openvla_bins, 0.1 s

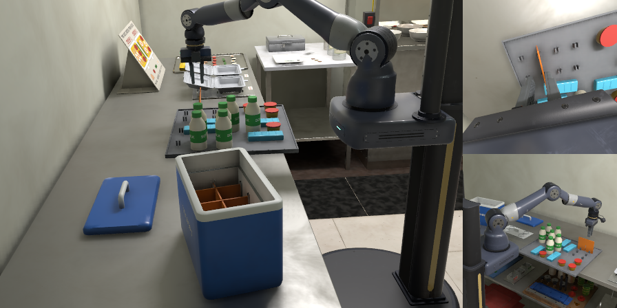R -126 -275 1884, 4 92 39, 100 -7 5, 22. Base. Camera 629, -4 -92 -39

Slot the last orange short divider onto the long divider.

128 128 129 129 129 128 51 128 128 128
